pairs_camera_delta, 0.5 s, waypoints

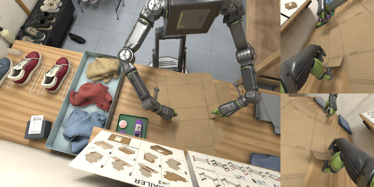R 176 136 1029, 12 38 92, 95 22 -22, 26, tips 16 19 106, 16 76 107, 6 44 74, -10 41 66, -21 39 60. L 506 117 1034, -7 38 92, 91 -35 22, 28, tips 16 -17 106, 16 -76 107, 6 -44 74, -10 -40 66, -22 -39 60. Base. Camera 1078, -1 -34 -94

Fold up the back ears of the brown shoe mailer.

R: position x=+66 y=-10 z=-2 rotation rx=+0.1 ry=-1.1 rz=-6.1 grip=+1 thumb thumb_x=+3 thumb_y=-1 thumb_z=+0 index index_x=+0 index_y=+0 index_z=+0 middle middle_x=+0 middle_y=+0 middle_z=+0 ring ring_x=+0 ring_y=+0 ring_z=+0 little little_x=+0 little_y=+0 little_z=+0 | L: position x=-66 y=+4 z=-6 rotation rx=-0.1 ry=-1.1 rz=-0.6 grip=-3 thumb thumb_x=+1 thumb_y=-2 thumb_z=-1 index index_x=+0 index_y=+0 index_z=+0 middle middle_x=+0 middle_y=+0 middle_z=+0 ring ring_x=+0 ring_y=+0 ring_z=+0 little little_x=+0 little_y=+1 little_z=+0 | base forward=+0 left=+0 turn_left=+0.0
